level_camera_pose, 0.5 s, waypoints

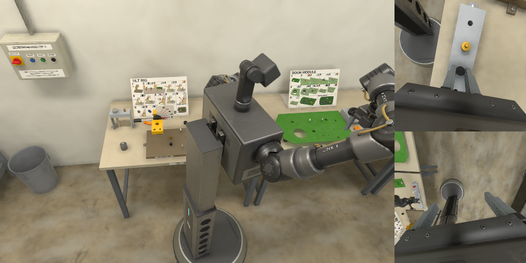R 640 689 663, 0 100 0, 39 0 -92, 110. L 242 1303 1143, -34 94 -4, -11 0 99, 21. Base. Camera 1341, 2 71 70, 100 -3 0
R660672416500600500539500408110 L561826536466594496489500599021 B500500500

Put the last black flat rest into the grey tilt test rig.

L560822536466594496489500599010
